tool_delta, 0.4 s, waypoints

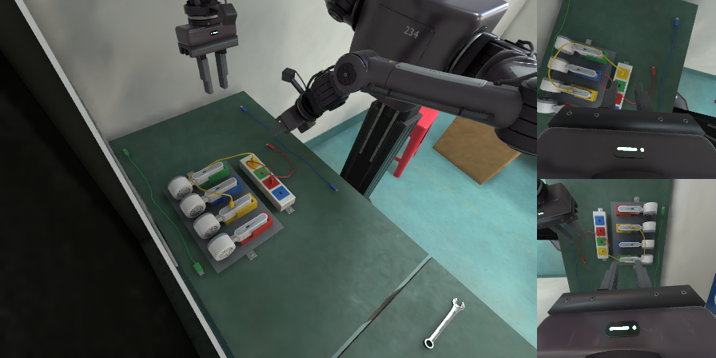R -91 348 527, 10 98 -19, -74 -5 -67, 29. L 65 504 573, -44 83 33, 65 4 76, 30. Base. Camera 734, 6 79 61, 100 -7 0

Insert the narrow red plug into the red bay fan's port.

R497512483504501510500 L515594614504520491500 B500500500
